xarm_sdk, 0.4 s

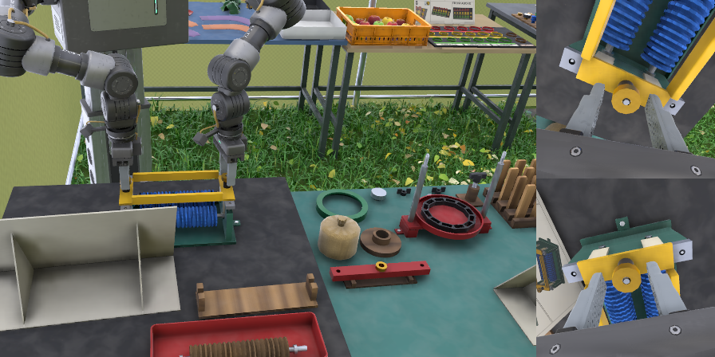R 459 -125 164, 0 0 -100, -96 29 0, 46. L 539 124 163, 0 0 -100, -100 9 0, 46. Base. Camera 1658 -414 957, -72 43 -54, 47 88 7
right.set_servo_cartesian([459.3, -125.0, 164.1, 180.0, 0.0, -107.1])
right.set_gripper_position(356)
left.set_servo_cartesian([539.4, 123.8, 163.2, 179.9, -0.1, -95.0])
left.set_gripper_position(357)
base.move(0.0, 0.0, 0.0)

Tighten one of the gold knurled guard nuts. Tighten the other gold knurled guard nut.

right.set_servo_cartesian([444.1, -128.2, 233.3, 180.0, 0.1, -94.7])
left.set_servo_cartesian([523.3, 136.4, 234.4, 179.8, 0.0, -83.2])
